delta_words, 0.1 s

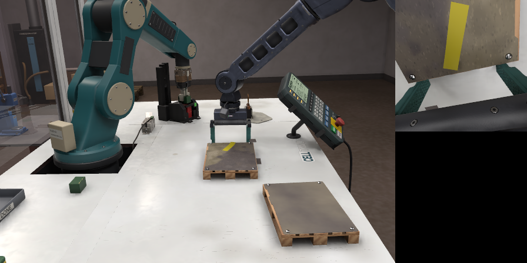R 95 459 1268, -1 100 0, -100 -1 8, 110. Camera 482, -1 31 95, 100 5 0

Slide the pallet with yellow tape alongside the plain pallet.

R left 5 near 54 tipaway 0
